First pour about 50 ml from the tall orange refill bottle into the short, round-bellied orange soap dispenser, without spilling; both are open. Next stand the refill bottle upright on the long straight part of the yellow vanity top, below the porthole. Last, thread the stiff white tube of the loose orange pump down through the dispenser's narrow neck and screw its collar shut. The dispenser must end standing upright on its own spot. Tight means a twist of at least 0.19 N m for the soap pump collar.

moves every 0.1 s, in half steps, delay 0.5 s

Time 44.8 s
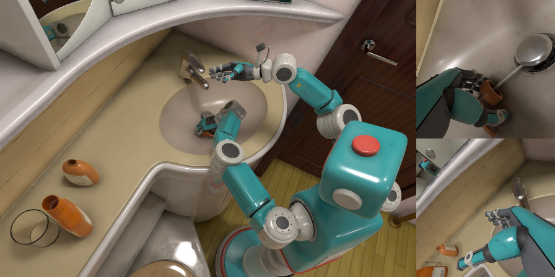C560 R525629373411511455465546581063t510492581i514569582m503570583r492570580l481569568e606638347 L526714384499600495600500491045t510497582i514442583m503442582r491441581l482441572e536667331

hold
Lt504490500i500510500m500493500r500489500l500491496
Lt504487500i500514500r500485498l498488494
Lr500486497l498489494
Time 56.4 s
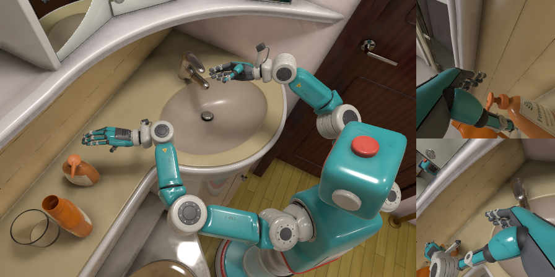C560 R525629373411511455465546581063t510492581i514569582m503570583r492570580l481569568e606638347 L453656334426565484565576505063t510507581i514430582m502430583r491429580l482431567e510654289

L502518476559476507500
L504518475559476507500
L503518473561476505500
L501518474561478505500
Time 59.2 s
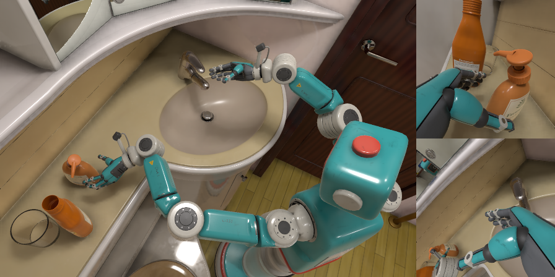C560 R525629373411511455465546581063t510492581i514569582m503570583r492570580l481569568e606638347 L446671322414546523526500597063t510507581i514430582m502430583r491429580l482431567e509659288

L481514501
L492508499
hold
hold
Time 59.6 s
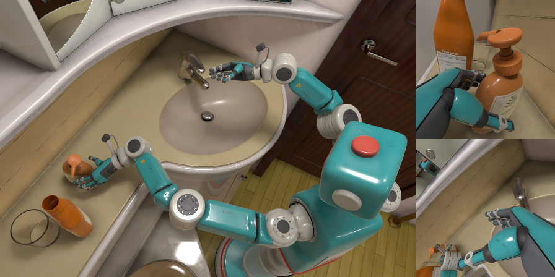C560 R525629373411511455465546581063t510492581i514569582m503570583r492570580l481569568e606638347 L438676324414546523526500597063t510507581i514430582m502430583r491429580l482431567e510661297

hold
hold
L508498494
hold
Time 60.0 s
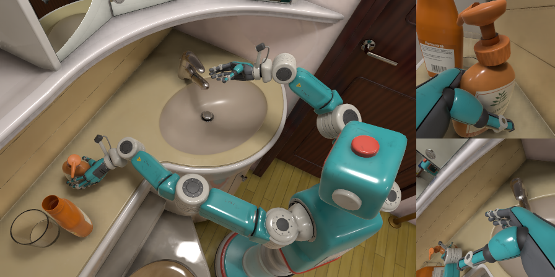C560 R525629373411511455465546581063t510492581i514569582m503570583r492570580l481569568e606638347 L434679325414546523526500596063t510507581i514430582m502430583r491429580l482431567e513662305

Lt500491501i500505501m500505500r500505500l500504502
hold
Li500506500m500505500r500504500
Lt500494500i500504500m500505500r500504500
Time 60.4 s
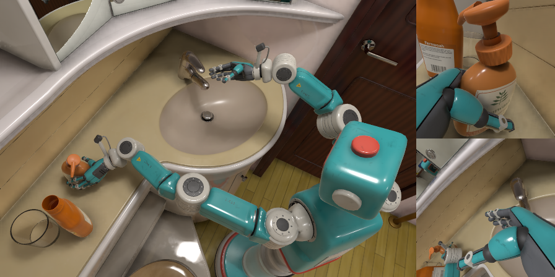C560 R525629373411511455465546581063t510492581i514569582m503570583r492570580l481569568e606638347 L434679325414546523526500597063t510507581i514430582m502430583r491429580l482431567e513662305

Lt500495500i500504500m500505500r500504500l500505502
Lt500494500i500505500m500505500r500504500l500512503
Lt500494500m500505500r500504500
Lt500494500i500504500m500505500r500504500l500507501
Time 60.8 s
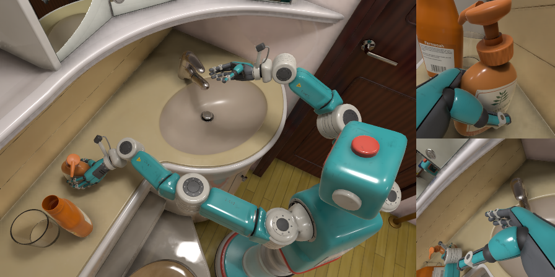C560 R525629373411511455465546581063t510492581i514569582m503570583r492570580l481569568e606638347 L434679325414546523526500597054t510499582i514436583m503435582r491434580l482435569e513662305

Lt500499500i500499500m500505500r500505500l501500500
Lt500484498i499508500r500506500l501501500
Lt503463487i499520497m500510498l500502500
Lt506451470i499530491m500516496r501508499l500504501
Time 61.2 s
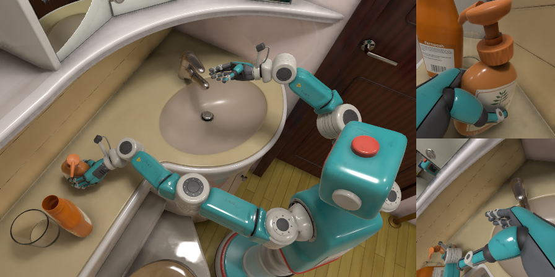C560 R525629373411511455465546581063t510492581i514569582m503570583r492570580l481569568e606638347 L434679325414546523526500597043t510494582i514441583m503441583r492439580l481444572e513662305

Lt506452468i500531490m501517496
Lt504457476i501527493m501515497r501507499
L508500497t504456474i503528492m501516496l501501500
Lt505453468i503531490m501518496r501508499l501501500
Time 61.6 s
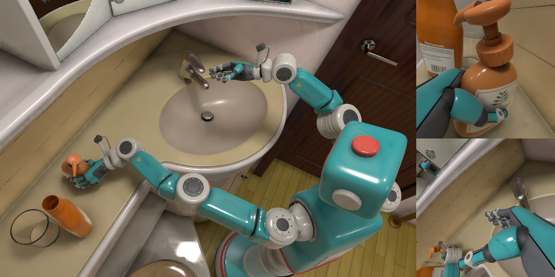C560 R525629373411511455465546581063t510492581i514569582m503570583r492570580l481569568e606638347 L434679325414546523526500597040t511492582i514443583m502443583r491442581l482445572e513662305

Lt506451464i502533488m501520495
Lt506451462i502534487m501521494
hold
Lr500508499
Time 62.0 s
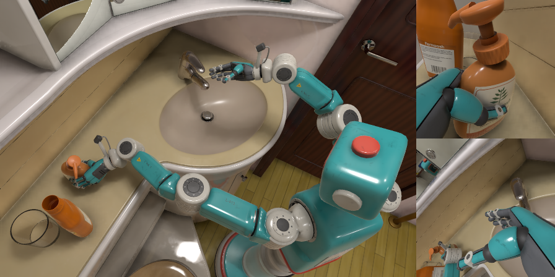C560 R525629373411511455465546581063t510492581i514569582m503570583r492570580l481569568e606638347 L434679324414546523526501597037t513491582i512444583m502443582r492443580l481446573e513662305

L508498497503500500500
hold
hold
hold
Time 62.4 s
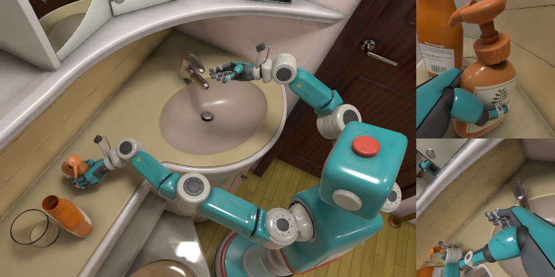C560 R525629373411511455465546581063t510492581i514569582m503570583r492570580l481569568e606638347 L434679324414546523526501597037t513492582i513445582m502445583r492444580l482446573e513663305

hold
hold
hold
R510500497503500498500t500502501i500498501m500498500r500498500l500498501 L513490498
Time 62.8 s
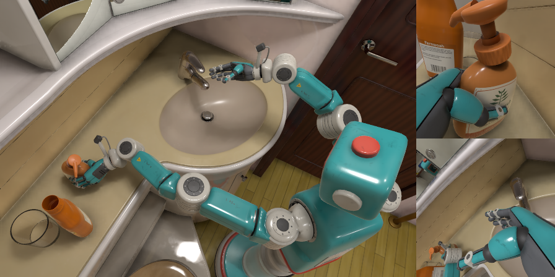C560 R525629373411511455465546581063t510492581i514569582m503570583r492570580l481569568e606638347 L434679324414546523526500597037t512492582i513445582m502445583r491444580l482446573e513663305

R516500498504500492500t500505501i500495501m500495500r500495500l500497502 L520482500502502499500
R525500497509500486500m500495500r500495500 L528472502502506499500t505451467i501531489m501518495
R532500497515500479500t500505500i500495500m500495500r500495500l500498501 L538464505503512500500t503455476i501526493m501515496r501506500
R536502499517500473500t500504500i500496500m500495500r500495500l500497502 L551464510503522500500
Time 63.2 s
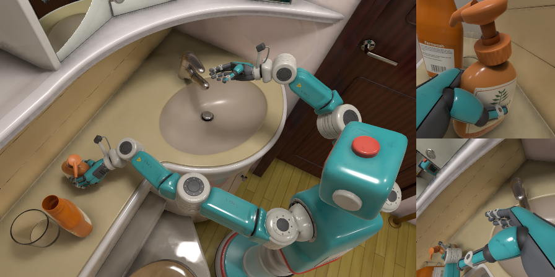C560 R525629373411511455465546581063t510492581i514569582m503570583r492570580l481569568e606638347 L434679324414546523526500597037t512492582i513445582m502445583r491444580l482446573e513663305

R540502501518500470500t500504500l500497502 L559470517503532500500t504452470i501529490m501517495r501507499
R539502499521500470500t500514500i500494500m500496500l500497501 L562478521503542500500t504451465i501533488m501520494r501508499l500501500
R540502501521500470500t500501500i500499500m500499500 L566482526503550500500t505450462i501534487
R540504501519502469500t501514499i500493500m500495500 L568484525501552502500r501508499
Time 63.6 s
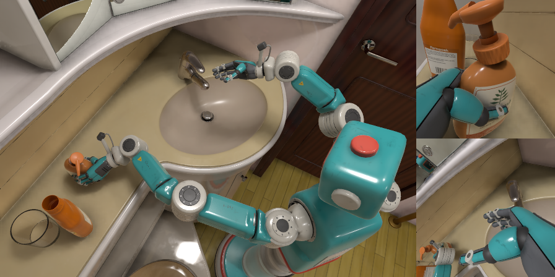C560 R529629373413523456469544584056t510498582i514564583m503564583r492564580l481566569e608636347 L438674326416546527530499595037t514492582i512445582m502445583r491445580l482447573e510660296

R537504500519500469500t500494500i500502500m500501500l501499501 L568484525501552502500r501508499l500501500
R537504500521500470500 L566484526503552500500
R537504500521500470500 L564486528503552500500
R540504501521500470500l500501500 L564486528503552500500r501508499l500501500
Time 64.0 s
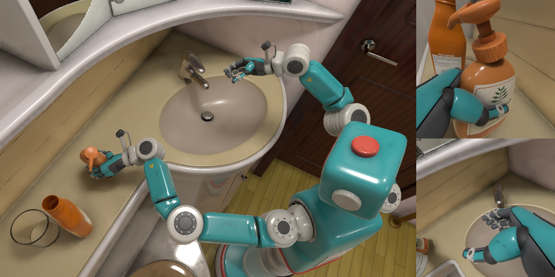C560 R536630375421547461478538590042t510507583i514558583m503560583r492561580l481562571e608632345 L450670331426545550555497583036t515492582i512445583m502446583r491446580l482447573e509660281

R537504500519500469500 L563484526503552500500
R537504500519502469500 L562484527503550500500
R537504500521500470500 L562484527503550500500
R538504502521500470500 L562484527503552500500
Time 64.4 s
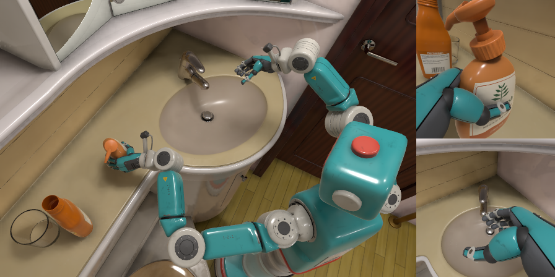C560 R543630376433568470486528595048t510502583i514560583m503560583r492561580l482561571e607629342 L464667337449544574582497558036t518492582i514445583m502446583r491447580l482448573e510661272

R538506502519500469500 L564484528503552500500e501506494
R536506499519500469500 L562484527503550500500e499506498
R536506499521500470500e519490506 L562484527503550500500e497502507
R537504500521500470500e524488510 L563484529503550500500
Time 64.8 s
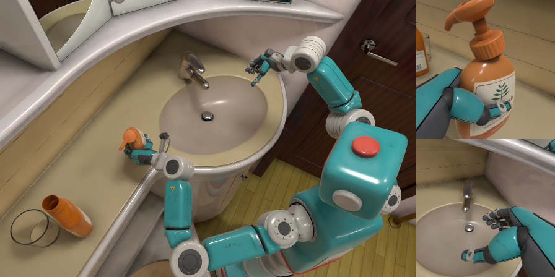C560 R550631377450585481491517598049t510501583i514560583m503561583r492561580l482562571e607627339 L477664343479542588597496525036t519492582i514445583m502446583r492447581l482449573e512662266

R538506502519500469500e516492508 L564484530503552500500
R536506501519500469500e509498506 L561488530503550500500
R534506500521500470500e511498505 L564490530502550503500
R534506500519500472500e512500506 L572494534500548507500
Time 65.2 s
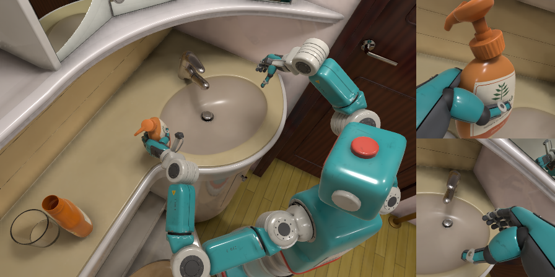C560 R557633378471595494494504600049t510501583i514560583m503561583r492561580l482562571e609626339 L490662350513540591599496488036t519492582i514445583m502446583r492447581l482449573e512663265

R532508499517502473500e510502507 L581500537501546512500
R522514496514500478500 L590508539502546516500
R513522493511500485500 L595516542501544522500
R501528492506500491500 L598520543502542523500r500508498l500501500
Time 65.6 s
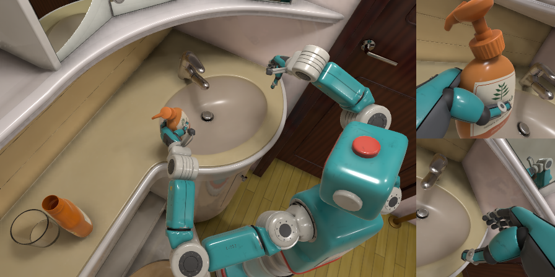C560 R564634380493599508493491599049t510501583i514560583m503561583r492561580l482562571e614624340 L504659356544539581588497453036t519492582i514445583m502447583r492448581l482449573e511662268

R495530489502500496500 L600520543502542523500
R495524489 L600518543502542523500
R497516492e494506502 L600518543503542525500e507484581
R499508496e492506503 L600518543503542525500
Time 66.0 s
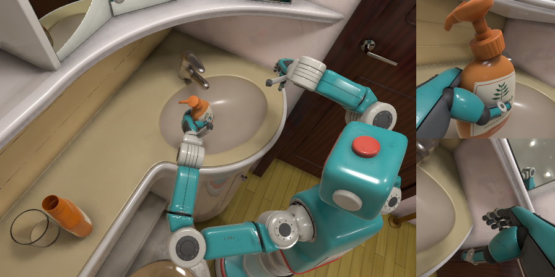C560 R569637380509598519491482598049t510501583i514560583m503561583r492561580l482562571e617623342 L522661364563545563568507427036t519492582i514445583m502447583r492448581l482449573e510660277

L600518543502540526500
L595518540502538523500
L586516534501534519500
L565512525501526514500
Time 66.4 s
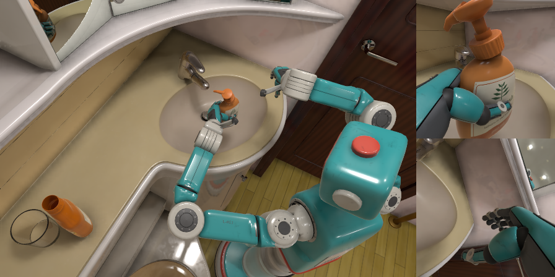C560 R567642378511597520491481598049t510501583i514560583m503561583r492561580l482562571e617624343 L542666374571556543541517410036t520492581i513445583m502447583r491448580l482450573e510657291

L543506516500516510500
L521502505501508504500
L509498499
hold
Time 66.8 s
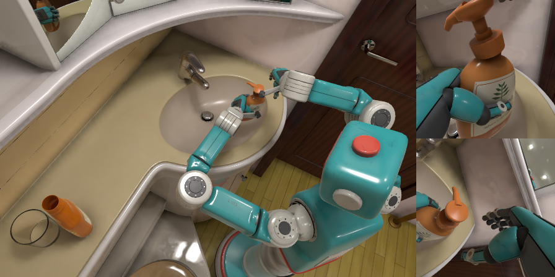C560 R567642378511598519491482598049t510501583i514560583m503561583r492561580l482562571e616624343 L561670382570567524512523403036t520492581i513445583m502447583r491448580l482450573e515656308

L503498498
hold
hold
R505500496
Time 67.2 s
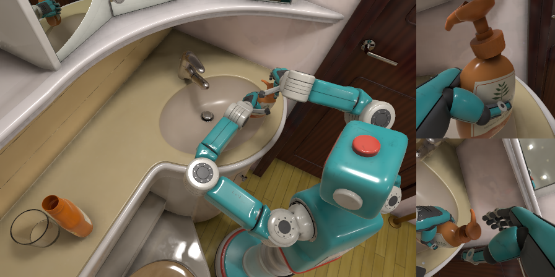C560 R567642378511598519491481598049t510501583i514560583m503561583r492561580l482562571e616624343 L567671384569570519503523403036t520492581i513446583m502447583r491448580l482450573e517656313

R508500497
R508498497 L502500496
hold
hold
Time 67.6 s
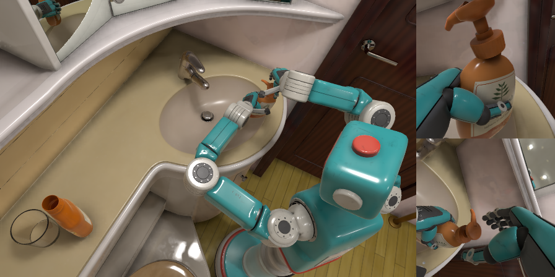C560 R567642378511598519491481598049t510501583i514560583m503561583r492561580l482562571e616624343 L567671384569570519503523403036t520492581i513446583m502447583r491448580l482450573e517656313

hold
hold
hold
hold
